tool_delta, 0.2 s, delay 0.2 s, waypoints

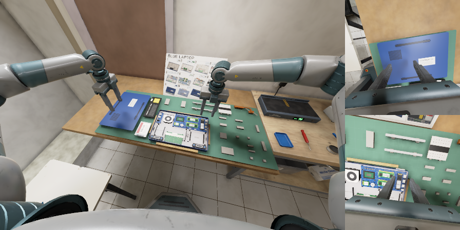R 202 503 445, 0 100 0, 98 0 -21, 52. L -339 481 500, 0 100 0, 22 0 98, 76. Base. Camera 600, 0 76 65, 100 0 0

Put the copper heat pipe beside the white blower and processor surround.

R565594499500501500526 L500499500500500501500 B500499500
